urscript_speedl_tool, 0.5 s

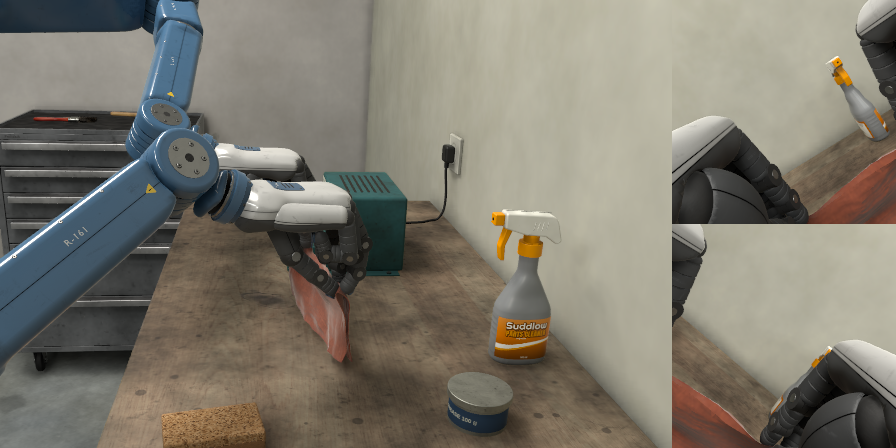R 16 340 835, 39 90 19, 84 -44 33, 0, tips 21 53 177, 34 70 178, 8 71 178, -15 61 80, -31 60 72. L -41 339 1013, 46 89 5, -87 46 -18, 0, tips 21 -57 177, 34 -67 177, 8 -73 178, -14 -61 79, -31 -59 72. Camera 469, 1 30 95, 100 -4 0

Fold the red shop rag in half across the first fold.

speedl(in_tool([0.010, -0.112, 0.002, -0.25, -0.02, -0.02]), a=5) # right
rq_move(255) # right
set_thumb([0.000, 0.000, 0.000]) # right
set_index([0.000, 0.000, 0.000]) # right
set_middle([0.000, 0.000, 0.000]) # right
set_ring([0.000, 0.000, 0.000]) # right
set_little([0.000, 0.000, 0.000]) # right
speedl(in_tool([0.007, 0.111, 0.000, 0.24, -0.02, 0.01]), a=5) # left
rq_move(255) # left
set_thumb([0.000, 0.000, 0.000]) # left
set_index([0.000, 0.000, 0.000]) # left
set_middle([0.000, 0.000, 0.000]) # left
set_ring([0.000, 0.000, 0.000]) # left
set_little([0.000, 0.000, 0.000]) # left
